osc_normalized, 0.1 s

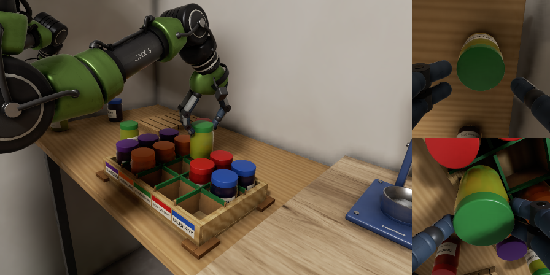R 455 -159 153, 6 16 -98, -94 34 0, 47, tips 0 -31 145, 12 34 147, -12 32 147. L 315 424 119, 0 0 -100, 9 100 0, 56, tips 0 37 145, 12 -36 146, -12 -36 146. Base. Camera -4 -600 380, 68 63 -38, 70 -72 5

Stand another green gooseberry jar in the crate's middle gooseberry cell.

[0.006, 0.006, -0.023, 0.000, 0.000, 0.000, 0.49, 0.000, 0.000, 0.000, 0.000, 0.000, 0.000, 0.000, 0.000, 0.000, 0.000, 0.004, -0.035, 0.000, 0.000, 0.000, 0.05, 0.000, 0.021, 0.001, 0.000, -0.019, 0.000, 0.000, -0.019, 0.000, 0.000, 0.000, 0.000]
